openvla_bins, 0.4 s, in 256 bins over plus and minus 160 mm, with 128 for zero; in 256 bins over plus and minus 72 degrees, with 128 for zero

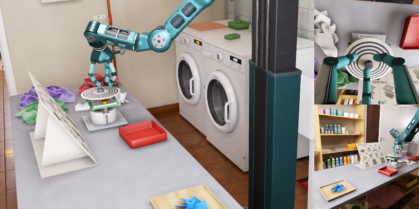R -220 -95 1795, 7 93 35, -13 36 -92, 43, tips 0 -33 152, 24 14 152, -24 14 152. Base. Camera 1514, -7 -94 -35

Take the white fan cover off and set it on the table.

117 134 117 127 121 125 46 128 128 130 138 133 132 119 133 132 128 128 128
